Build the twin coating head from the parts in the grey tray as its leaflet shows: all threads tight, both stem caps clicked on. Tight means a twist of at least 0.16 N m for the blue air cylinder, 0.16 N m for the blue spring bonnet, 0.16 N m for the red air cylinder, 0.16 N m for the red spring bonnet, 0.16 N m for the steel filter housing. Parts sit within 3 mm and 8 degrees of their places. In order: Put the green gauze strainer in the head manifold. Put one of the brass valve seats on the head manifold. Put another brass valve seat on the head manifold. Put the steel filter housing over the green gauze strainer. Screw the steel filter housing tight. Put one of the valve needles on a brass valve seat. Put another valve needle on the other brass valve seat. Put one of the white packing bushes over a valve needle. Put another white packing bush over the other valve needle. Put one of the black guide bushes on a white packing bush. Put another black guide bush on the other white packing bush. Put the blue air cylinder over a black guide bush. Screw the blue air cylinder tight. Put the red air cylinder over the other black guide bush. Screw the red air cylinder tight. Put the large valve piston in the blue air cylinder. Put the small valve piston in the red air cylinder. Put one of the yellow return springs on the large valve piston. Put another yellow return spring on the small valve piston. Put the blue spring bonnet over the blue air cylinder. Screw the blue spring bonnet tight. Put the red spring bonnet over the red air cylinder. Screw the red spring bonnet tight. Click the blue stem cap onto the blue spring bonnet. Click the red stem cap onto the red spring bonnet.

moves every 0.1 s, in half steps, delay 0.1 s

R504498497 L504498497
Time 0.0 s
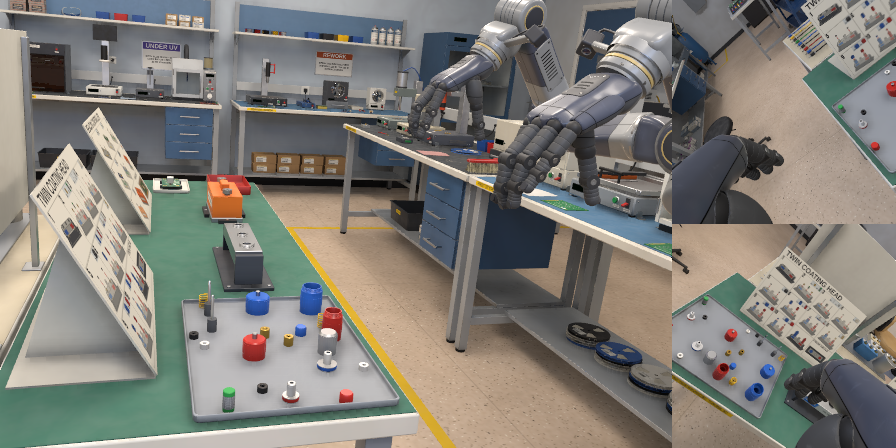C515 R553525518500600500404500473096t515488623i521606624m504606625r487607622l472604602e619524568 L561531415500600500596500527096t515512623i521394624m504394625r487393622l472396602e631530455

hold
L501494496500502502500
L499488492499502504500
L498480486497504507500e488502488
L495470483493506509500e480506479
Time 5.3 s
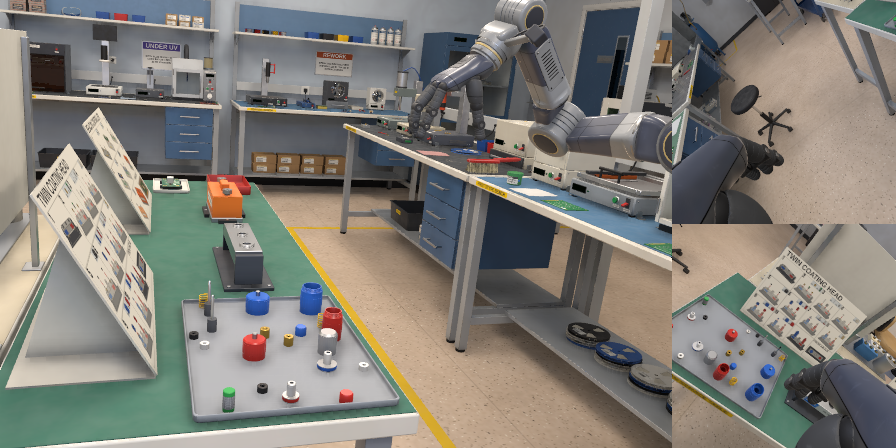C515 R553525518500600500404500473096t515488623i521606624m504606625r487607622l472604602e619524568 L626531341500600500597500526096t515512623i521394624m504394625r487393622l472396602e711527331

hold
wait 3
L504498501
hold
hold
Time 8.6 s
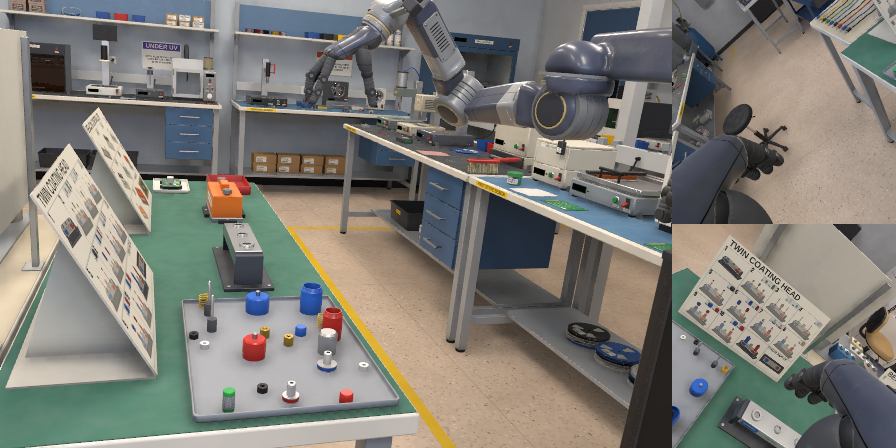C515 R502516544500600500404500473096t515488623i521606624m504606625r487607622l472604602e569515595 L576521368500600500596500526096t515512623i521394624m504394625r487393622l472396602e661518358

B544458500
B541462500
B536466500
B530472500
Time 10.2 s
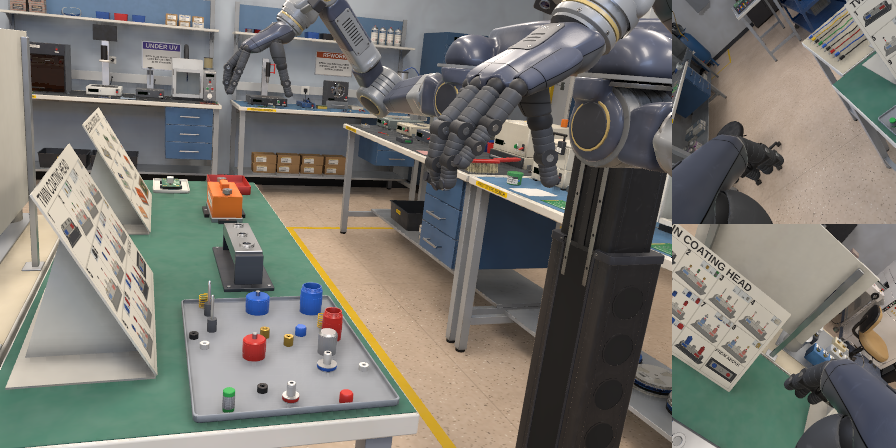C515 R464516564500600500404500473096t515488623i521606624m504606625r487607622l472604602e531515615 L537521388500600500597500526096t515512623i521394624m504394625r487393622l472396602e622518378

hold
hold
Ri499500500m500490500r500497501
Ri497500500m500466493r500476499l501488505
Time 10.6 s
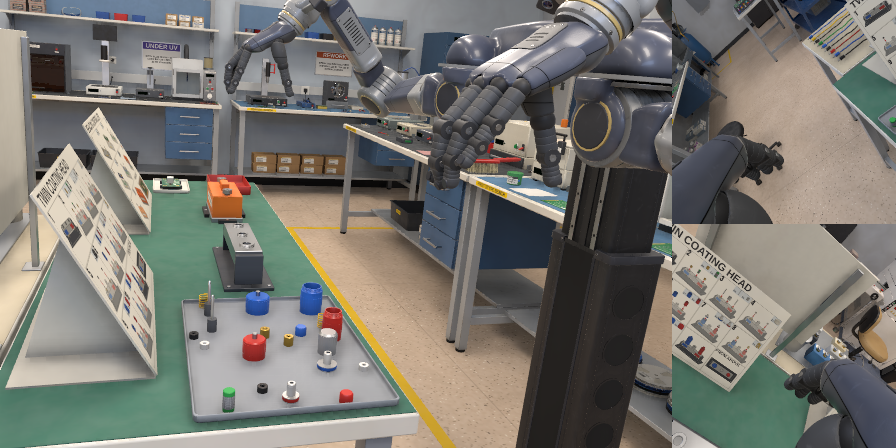C515 R464516564500600500404500473096t515488623i521606624m504606625r487607622l472604602e531515615 L538521388500600500597500526096t515512623i521394624m504394625r487393622l472396602e622518378

Ri495500500m501445471r501442481l504457504
Ri495500500m502452457r502441455l507438480
Rm501475462r502464451l505451456
Rr501490469l503480458
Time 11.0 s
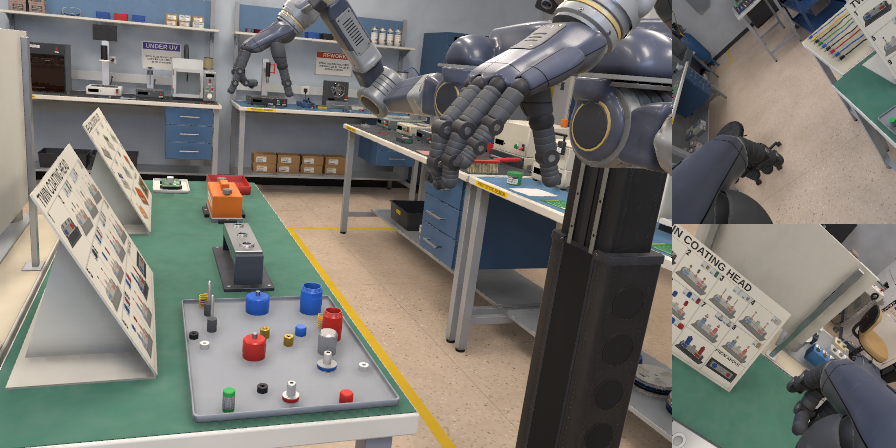C515 R464516564500600500404500473075t515488623i516605624m505551598r488549601l476559604e531515615 L538521388500600500597500526096t515512623i521394624m504394625r487393622l472396602e622518378

Rm501498493l500499477
Rm501499495r501500498l501500495
Rr501500498l501500498
Rl501500498
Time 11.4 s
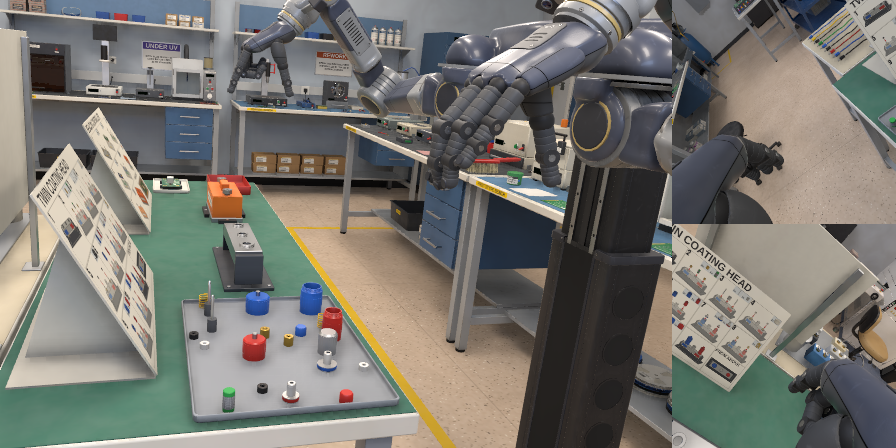C515 R464516564500600500404500473072t515488623i515605624m506543577r490539571l478539562e531515615 L538521388500600500597500526096t515512623i521394624m504394625r487393622l472396602e622518378

Rr500500498
Rr500500498
hold
R502500498t500505502i500489502r500501498
R504504487500498500500t500512502i500483502
R505510469500496500500i500485501
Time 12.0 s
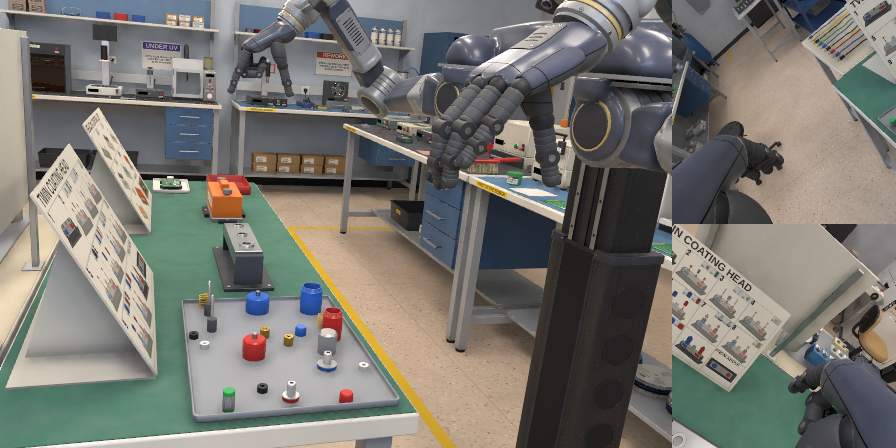C515 R464516564500600500404500473069t515489623i515602624m507543574r490540567l479539560e531515615 L538521388500600500597500526096t515512623i521394624m504394625r487393622l472396602e622518378

R507518444500494500500t500512500i500489500
R507524424500492500500t500509500i500489500
R509528409500490500500t500509499i500489500e461498474
R510532403500490500500t500510500i500489500e458496471
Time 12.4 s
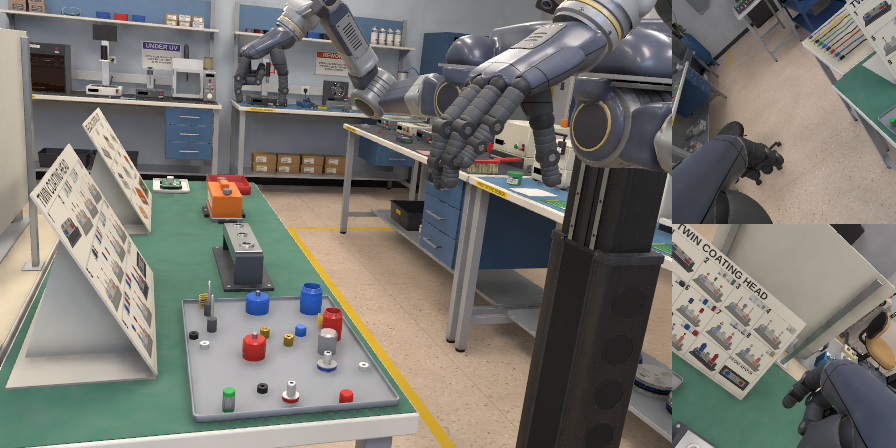C515 R465520553500600500405500469044t515504625i515584626m507543574r490540566l479539560e526516612 L538521388500600500597500526096t515512623i521394624m504394625r487393622l472396602e622518378

R510534403500488500500t500510500i500488500e453500463
R510536403498488500500t500510500i500494500e453510461
R510536403498488502500t500509500i500495500e452510456
R510536403500486502500t500510500e451506450
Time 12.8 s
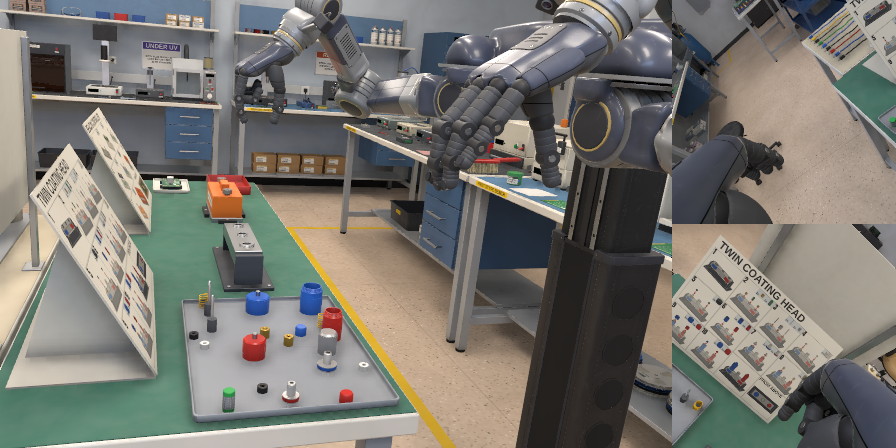C515 R467528531500600500408501461026t515516625i515570626m507543574r490540566l479539560e516516604 L538521388500600500597500526096t515512623i521394624m504394625r487393622l472396602e622518378

R508538405500486500500t500505499i501490498r500500499l500501499e455504451
R508540405498486500500t500501500i500499500e459506448
R510540405498486500500t500505499i500496499
R510540405498486500500t501517496i502487496m500500498r500500498l500500498
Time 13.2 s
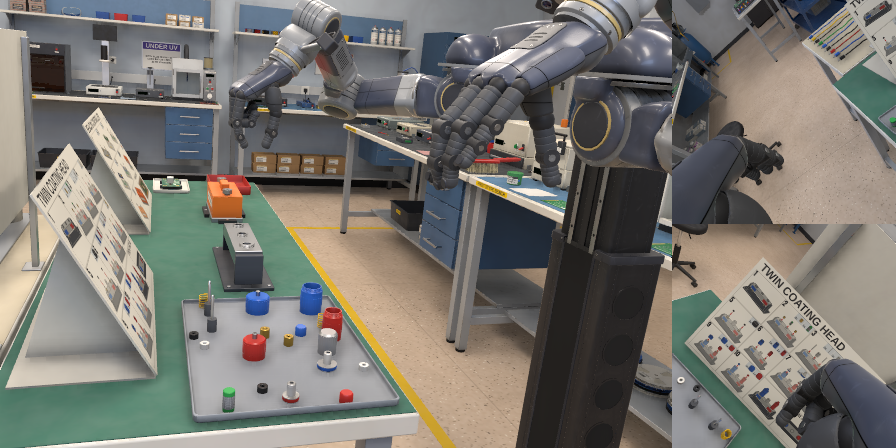C515 R468536510500600500412500452015t515524624i516564625m507543574r490540566l479539559e506517593 L538521388500600500597500526096t515512623i521394624m504394625r487393622l472396602e623517378

R508542407500484500500t500502500i500502500m500501500r500500501l500500501
R508544407500484500500r500500501e468512432
R509544409498486502500i498510502e472512434
R509546411498486502500e477514435
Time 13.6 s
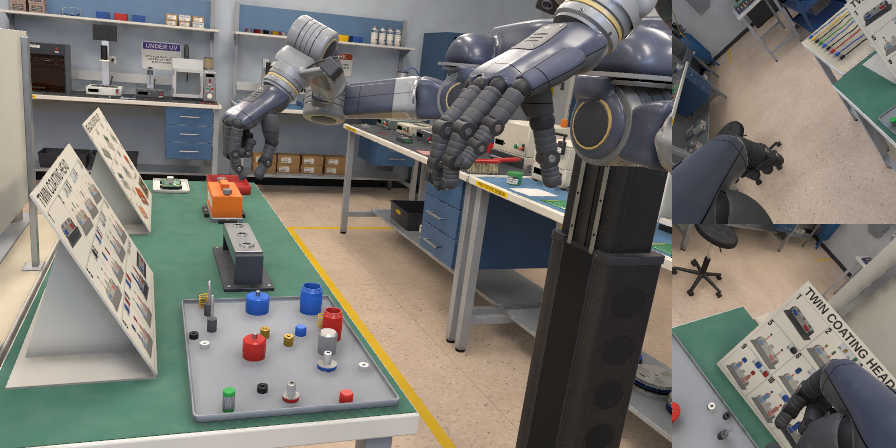C515 R470546489501600501419501442009t515530624i516564625m507544574r490540566l479539559e498520578 L538521388500600500597500526096t515512623i521394624m504394625r487393622l472396602e623517378

R507548412498486500500
R507548412498486500500
R507552413498486500500
R507554413498486502500e494520430
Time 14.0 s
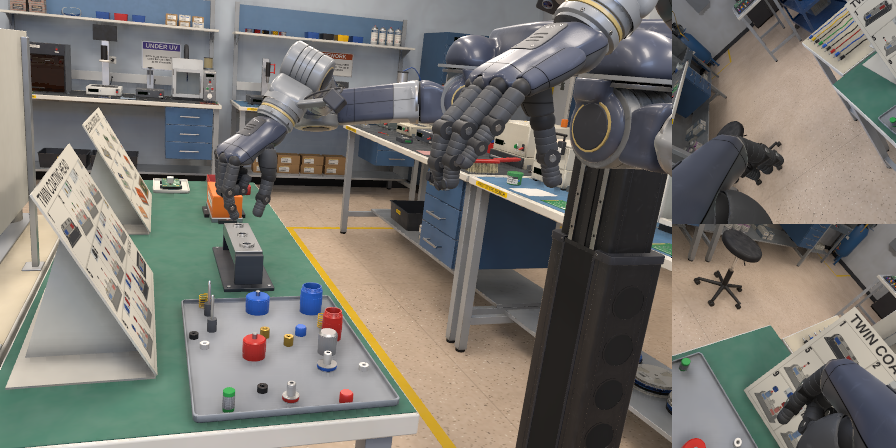C515 R471557468500600500425501433014t515527624i515567625m507544574r490540566l479539560e493524563 L538521388500600500597500526096t515512623i521394624m504394625r487393622l472396602e622518378

R508556415498486502500e498518429
R508558417500486500500e502522431
R507562422498486500500e506524430
R505566424498488500500
